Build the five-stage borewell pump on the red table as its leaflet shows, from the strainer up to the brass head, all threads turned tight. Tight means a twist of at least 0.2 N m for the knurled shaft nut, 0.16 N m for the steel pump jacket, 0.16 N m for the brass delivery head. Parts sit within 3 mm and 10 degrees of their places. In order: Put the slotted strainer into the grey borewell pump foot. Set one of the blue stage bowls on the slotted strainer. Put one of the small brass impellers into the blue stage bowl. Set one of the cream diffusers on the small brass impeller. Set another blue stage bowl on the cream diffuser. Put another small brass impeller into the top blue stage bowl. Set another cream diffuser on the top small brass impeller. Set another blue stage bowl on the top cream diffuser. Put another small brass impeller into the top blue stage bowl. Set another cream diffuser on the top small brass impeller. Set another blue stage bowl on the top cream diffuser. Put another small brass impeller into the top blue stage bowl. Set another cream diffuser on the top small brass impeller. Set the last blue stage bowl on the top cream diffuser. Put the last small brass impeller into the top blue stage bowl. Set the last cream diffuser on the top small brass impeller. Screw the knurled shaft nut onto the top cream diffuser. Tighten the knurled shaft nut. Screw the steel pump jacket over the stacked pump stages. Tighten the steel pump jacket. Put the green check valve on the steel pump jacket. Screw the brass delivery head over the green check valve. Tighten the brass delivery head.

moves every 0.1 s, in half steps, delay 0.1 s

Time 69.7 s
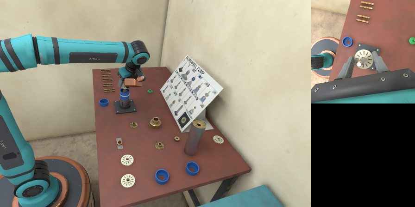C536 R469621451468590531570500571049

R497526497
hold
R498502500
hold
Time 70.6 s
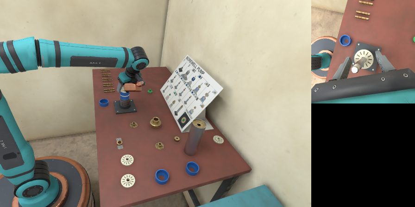C536 R469626451469590531570500571066

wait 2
R498482500498500498500
R496462499495498495500
R485428501483496482500
R471410502472492469500
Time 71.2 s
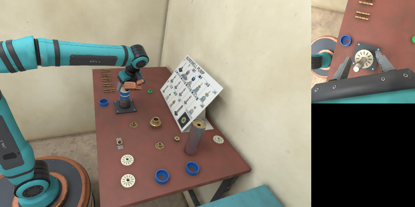C536 R469623451470591529570500571066

R441432506462490459500
R415474506457488454500
R398528508460488457507
R392574505472484467500
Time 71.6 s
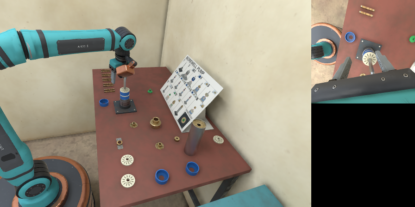C536 R460615452489599510566500575066

R397608504486484481500
R407626502493484492500
R424620500498486498500
R445598500
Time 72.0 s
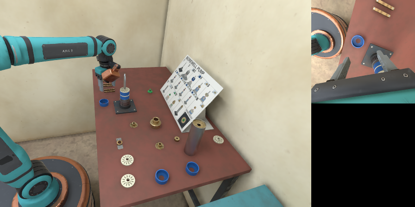C536 R445631453500600500560500580073

R466566499
hold
R492514498
hold
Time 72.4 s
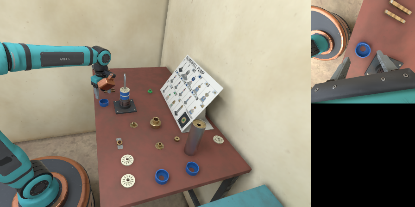C536 R439642453500600500557500582073

R498500500500498500500
R498498500
hold
hold
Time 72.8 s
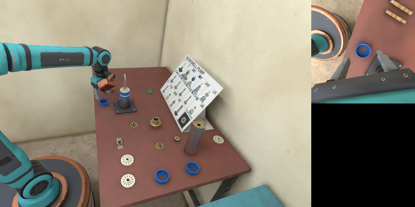C536 R439642453500600500557500582073

R498512498
R498526498
R498546498
R496556499
R496552499
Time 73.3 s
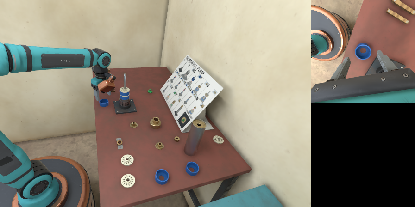C536 R439645453500600500557500582073

R497540497
R498522498
hold
hold
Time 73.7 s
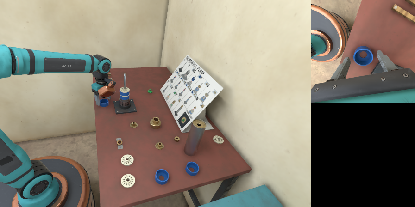C536 R439653453500600500557500582073

hold
R498498500500500500473
hold
hold
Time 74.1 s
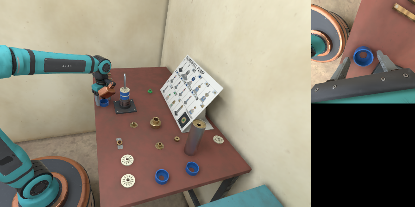C536 R439653452500600500557500582065

hold
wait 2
R498480498
R498458498
R500416498
